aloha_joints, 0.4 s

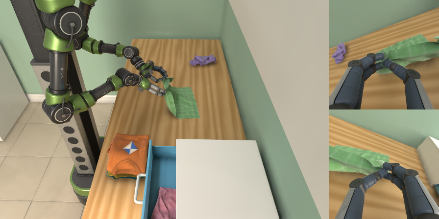R joints -43 -26 123 0 -45 91, 419 -23 917, 87 -6 -48, 15 -91 38, 0, tips 0 -1 141, 12 5 145, -12 2 144. L joints -18 -35 126 29 -45 53, 420 120 916, 88 5 -46, -15 -91 -38, 0, tips 0 5 142, 12 -8 145, -12 -6 144. Torso joints 663. Base. Camera 472 -1086 1765, -3 74 -67, 100 3 -1
[-0.306, -0.607, 2.206, 0.506, -0.792, 0.923, 0.00, 0.000, 0.005, 0.142, 0.012, -0.008, 0.145, -0.012, -0.006, 0.144, -0.757, -0.458, 2.141, 0.003, -0.778, 1.589, 0.00, 0.000, -0.001, 0.141, 0.012, 0.005, 0.145, -0.012, 0.002, 0.144, 0.663, 0.000, 0.000, 0.000]

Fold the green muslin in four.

[-0.315, -0.614, 2.206, 0.497, -0.795, 0.937, 0.00, 0.000, -0.008, 0.134, 0.012, 0.007, 0.138, -0.012, 0.005, 0.138, -0.757, -0.464, 2.142, 0.017, -0.780, 1.580, 0.00, 0.000, 0.010, 0.134, 0.012, -0.009, 0.138, -0.012, -0.007, 0.139, 0.663, 0.000, 0.000, 0.000]
